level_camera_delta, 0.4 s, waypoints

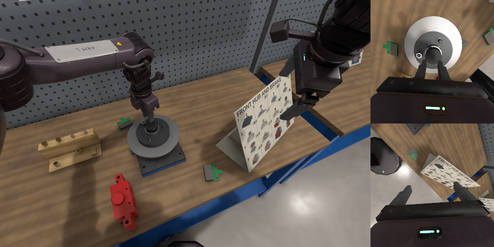R 234 265 310, 0 96 29, 19 -29 94, 110. L -147 515 461, 0 100 0, 71 0 -70, 28. Base. Head 0 50. Camera 720, 0 77 64, 100 0 0

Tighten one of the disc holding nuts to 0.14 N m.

R500501502500499500500 L493502507500409500500 B500500500 E503500
